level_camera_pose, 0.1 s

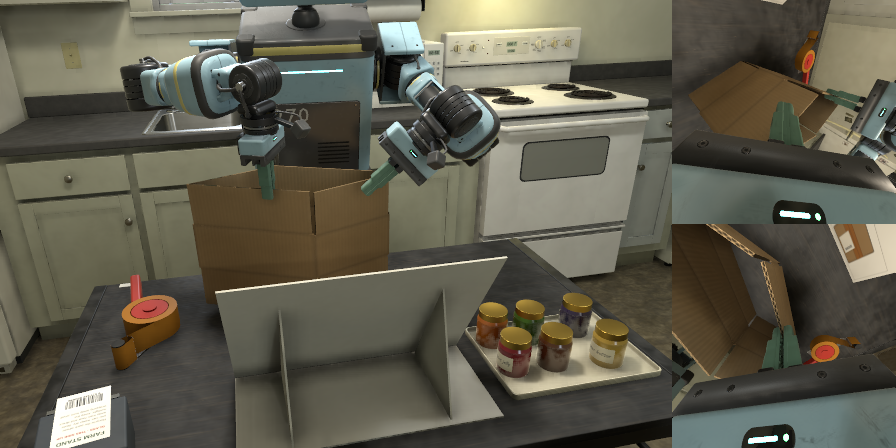R -139 323 937, 1 100 8, -24 9 -97, 3. L 52 319 927, -75 67 2, -67 -75 1, 0. Base. Camera 1362, -1 39 92, 100 3 0
R465581484501600508476509403003 L513580482425567502433425501000 B500500500

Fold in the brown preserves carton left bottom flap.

R465581484501600509476509403000 L508584487426567504433425504001
